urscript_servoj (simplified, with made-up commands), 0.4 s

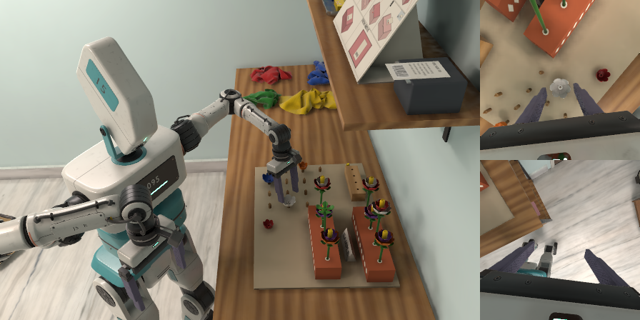R joints -31 137 57 105 132 -92 51, 384 -217 341, 0 0 -100, 0 -100 0, 128. L joints 120 103 -123 123 81 -82 11, 330 448 77, 14 -2 -99, -19 -98 0, 68. Torso joints 388. Base. Camera 945 -559 1164, -50 61 -61, 80 59 -8
right: servoj([-0.5354, 2.3989, 0.9983, 1.8285, 2.3010, -1.6140, 0.8834])
right: rq_move(0)
left: servoj([2.0947, 1.8033, -2.1547, 2.1481, 1.4052, -1.4362, 0.1876])
left: rq_move(119)
set_torso([0.388])
set_base([0.000, 0.000, 0.0000])

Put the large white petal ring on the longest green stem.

left: servoj([2.0742, 1.7985, -2.1772, 2.1418, 1.3871, -1.3971, 0.1895])
set_base([0.000, 0.000, 0.0002])
